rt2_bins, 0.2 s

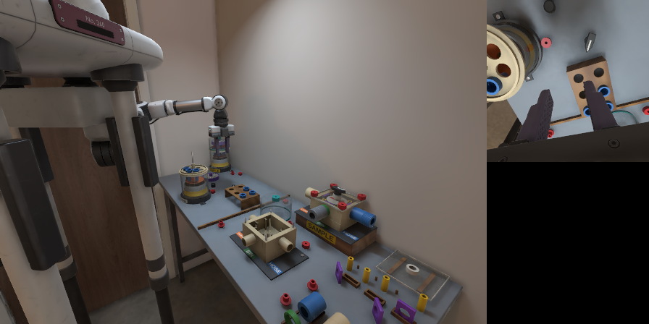R 623 -248 225, -1 0 -100, 59 -81 -1, 38. Base. Camera -359 -486 491, 94 13 -31, 13 -99 -2

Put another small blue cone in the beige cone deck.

0 122 99 102 128 127 111 167 128 128 128
